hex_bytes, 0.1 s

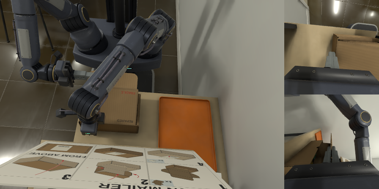R -154 747 505, 100 0 -5, 0 -100 2, 2. L -129 812 327, 0 99 10, 5 -10 99, 0. Base. Camera 890, 5 87 50, 100 -6 0

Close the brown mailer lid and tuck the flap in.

8027E8801815803728FFE800800800800800800FFF800800800
